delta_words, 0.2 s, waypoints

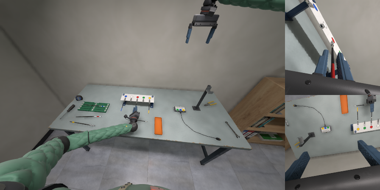R 328 140 638, 0 100 0, -100 0 4, 110. L -76 760 644, 5 -4 100, 66 -75 -6, 20. Camera 881, 0 67 74, 100 0 0

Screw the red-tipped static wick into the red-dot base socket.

R right 0 L right 0 tipnear 2 ccw 1 tipright 27
